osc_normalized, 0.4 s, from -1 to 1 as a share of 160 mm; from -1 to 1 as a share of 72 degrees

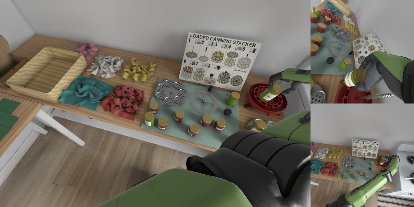R 258 -741 232, 8 -11 -99, 96 29 4, 42, tips 15 16 124, 24 74 125, 7 74 125, -10 42 56. Base. Head -25 57. Camera 114 -31 763, 49 -23 -84, -42 -91 0

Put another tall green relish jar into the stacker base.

[-0.510, -0.123, 0.217, -0.031, 0.047, 0.063, 0.42, 0.000, 0.000, 0.000, 0.000, 0.000, 0.000, 0.000, 0.000, 0.000, 0.000, 0.000, 0.000, 0.000, 0.000, 0.000, 0.000, 0.000]
